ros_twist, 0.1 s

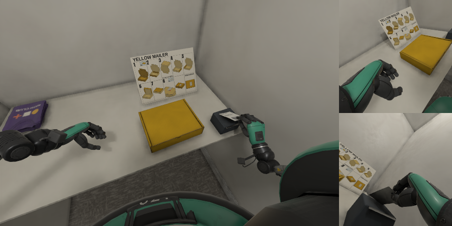R 384 -431 131, 92 -6 -39, 39 0 92, 0, tips 15 43 123, 21 54 125, 4 54 125, -12 50 121, -28 51 109. L 367 205 176, -10 -37 -93, -97 23 1, 30, tips 15 -24 125, 21 -70 126, 4 -69 125, -12 -70 122, -27 -73 109. Base. Head -11 49. Camera 86 -16 626, 63 -13 -77, -20 -98 0

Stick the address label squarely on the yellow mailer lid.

right_twist: {linear: {x: 0.008, y: 0.002, z: 0.018}, angular: {x: 0.00, y: 0.04, z: 0.00}}
right_gripper: {position: 0.000}
right_thumb: {thumb_x: 0.000, thumb_y: 0.000, thumb_z: 0.000}
right_index: {index_x: 0.000, index_y: 0.000, index_z: 0.000}
right_middle: {middle_x: 0.000, middle_y: 0.000, middle_z: 0.000}
right_ring: {ring_x: 0.000, ring_y: 0.000, ring_z: 0.000}
right_little: {little_x: 0.000, little_y: 0.000, little_z: 0.000}
left_twist: {linear: {x: 0.000, y: 0.000, z: 0.000}, angular: {x: 0.00, y: 0.00, z: 0.00}}
left_gripper: {position: 0.030}
left_thumb: {thumb_x: 0.000, thumb_y: 0.000, thumb_z: 0.000}
left_index: {index_x: 0.000, index_y: 0.000, index_z: 0.000}
left_middle: {middle_x: 0.000, middle_y: 0.000, middle_z: 0.000}
left_ring: {ring_x: 0.000, ring_y: 0.000, ring_z: 0.000}
left_little: {little_x: 0.000, little_y: 0.000, little_z: 0.000}
cmd_vel: {linear: {x: 0.000, y: 0.000}, angular: {z: 0.00}}
head: {pan: 0.00, tilt: 0.00}
